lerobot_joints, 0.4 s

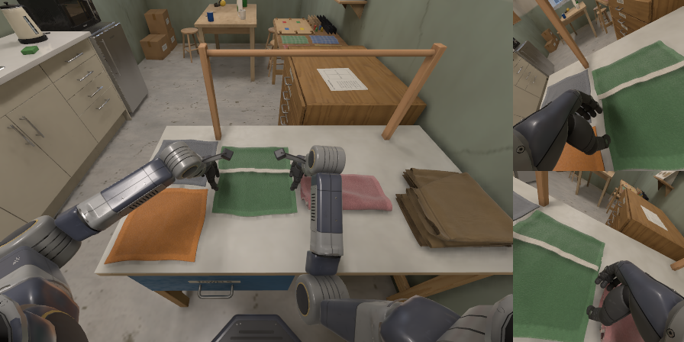R joints -27 31 26 96 -10 -88 10, 550 -125 880, -3 18 -98, 99 -16 -6, 45, tips 15 17 124, 21 77 125, 4 77 125, -12 77 122, -27 79 109. L joints 44 62 -84 96 38 -73 64, 548 140 881, -3 -18 -98, -99 -16 6, 45, tips 15 -17 124, 21 -77 126, 4 -77 125, -13 -78 122, -27 -79 109. Torso joints 558. Base. Head 0 48. Camera 113 1 1418, 67 0 -74, 0 -100 0
{"right_j1.pos": -27.5, "right_j2.pos": 30.6, "right_j3.pos": 25.9, "right_j4.pos": 95.6, "right_j5.pos": -10.3, "right_j6.pos": -88.0, "right_j7.pos": 10.3, "right_grip.pos": 46, "right_thumb_x.pos": 14.7, "right_thumb_y.pos": 17.3, "right_thumb_z.pos": 124.2, "right_index_x.pos": 20.9, "right_index_y.pos": 77.0, "right_index_z.pos": 125.4, "right_middle_x.pos": 3.9, "right_middle_y.pos": 76.8, "right_middle_z.pos": 125.1, "right_ring_x.pos": -12.4, "right_ring_y.pos": 77.0, "right_ring_z.pos": 121.8, "right_little_x.pos": -27.5, "right_little_y.pos": 79.4, "right_little_z.pos": 108.9, "left_j1.pos": 44.0, "left_j2.pos": 62.5, "left_j3.pos": -84.2, "left_j4.pos": 96.4, "left_j5.pos": 38.2, "left_j6.pos": -73.1, "left_j7.pos": 63.9, "left_grip.pos": 46, "left_thumb_x.pos": 15.1, "left_thumb_y.pos": -17.1, "left_thumb_z.pos": 124.3, "left_index_x.pos": 21.0, "left_index_y.pos": -76.5, "left_index_z.pos": 125.7, "left_middle_x.pos": 3.6, "left_middle_y.pos": -76.7, "left_middle_z.pos": 125.0, "left_ring_x.pos": -12.6, "left_ring_y.pos": -77.6, "left_ring_z.pos": 121.7, "left_little_x.pos": -27.1, "left_little_y.pos": -78.8, "left_little_z.pos": 108.8, "t1.pos": 558.2, "forward.pos": 0.0, "left.pos": 0.0, "turn_left.pos": 0.0, "pan.pos": 0.0, "tilt.pos": 48.0}

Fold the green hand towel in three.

{"right_j1.pos": -29.9, "right_j2.pos": 22.1, "right_j3.pos": 23.2, "right_j4.pos": 100.8, "right_j5.pos": -8.3, "right_j6.pos": -84.7, "right_j7.pos": 4.3, "right_grip.pos": 46, "right_thumb_x.pos": 14.8, "right_thumb_y.pos": 17.3, "right_thumb_z.pos": 124.2, "right_index_x.pos": 20.8, "right_index_y.pos": 77.1, "right_index_z.pos": 125.4, "right_middle_x.pos": 4.0, "right_middle_y.pos": 76.5, "right_middle_z.pos": 125.1, "right_ring_x.pos": -12.4, "right_ring_y.pos": 77.1, "right_ring_z.pos": 121.8, "right_little_x.pos": -27.3, "right_little_y.pos": 78.8, "right_little_z.pos": 109.6, "left_j1.pos": 45.6, "left_j2.pos": 60.6, "left_j3.pos": -91.3, "left_j4.pos": 101.6, "left_j5.pos": 32.1, "left_j6.pos": -71.8, "left_j7.pos": 60.1, "left_grip.pos": 46, "left_thumb_x.pos": 15.2, "left_thumb_y.pos": -17.1, "left_thumb_z.pos": 124.2, "left_index_x.pos": 21.0, "left_index_y.pos": -76.6, "left_index_z.pos": 125.7, "left_middle_x.pos": 3.7, "left_middle_y.pos": -76.8, "left_middle_z.pos": 125.0, "left_ring_x.pos": -12.5, "left_ring_y.pos": -77.7, "left_ring_z.pos": 121.7, "left_little_x.pos": -27.1, "left_little_y.pos": -79.0, "left_little_z.pos": 108.8, "t1.pos": 558.1, "forward.pos": 0.0, "left.pos": 0.0, "turn_left.pos": 0.0, "pan.pos": 0.1, "tilt.pos": 48.0}
